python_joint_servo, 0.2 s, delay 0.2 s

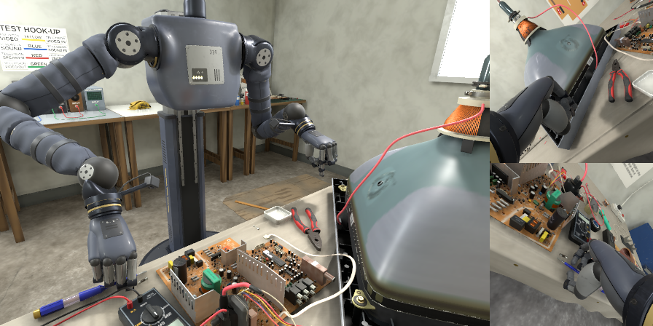R joints 8 63 -38 108 22 -46 48, 473 -358 698, 4 -7 -100, 100 3 3, 5, tips 17 32 107, 18 62 108, 6 44 74, -10 40 66, -22 40 59. L joints -17 18 -5 135 3 -62 15, 435 225 802, 32 1 -95, -95 5 -32, 0, tips 21 -44 80, 18 -47 124, 6 -44 75, -10 -40 66, -22 -39 60. Torso joints 644. Base. Camera 955 -409 1108, -78 53 -34, 55 83 2
right.servo_j([0.137, 1.098, -0.660, 1.877, 0.388, -0.797, 0.833])
right.gripper.move(0.005)
right.move_thumb(0.017, 0.032, 0.107)
right.move_index(0.018, 0.062, 0.108)
right.move_middle(0.006, 0.044, 0.074)
right.move_ring(-0.010, 0.040, 0.066)
right.move_little(-0.022, 0.040, 0.059)
left.servo_j([-0.293, 0.320, -0.083, 2.363, 0.045, -1.075, 0.266])
left.gripper.move(0.000)
left.move_thumb(0.021, -0.044, 0.080)
left.move_index(0.018, -0.047, 0.124)
left.move_middle(0.006, -0.044, 0.075)
left.move_ring(-0.010, -0.040, 0.066)
left.move_little(-0.022, -0.039, 0.060)
torso.move(0.644)
base.move(0.000, 0.000, 0.000)

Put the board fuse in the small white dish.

right.servo_j([0.135, 1.096, -0.660, 1.873, 0.383, -0.794, 0.834])
right.gripper.move(0.000)
right.move_thumb(0.017, 0.037, 0.107)
right.move_index(0.018, 0.057, 0.108)
right.move_ring(-0.010, 0.040, 0.065)
right.move_little(-0.021, 0.040, 0.060)
left.move_index(0.017, -0.047, 0.124)
left.move_middle(0.006, -0.043, 0.074)
left.move_little(-0.022, -0.038, 0.060)
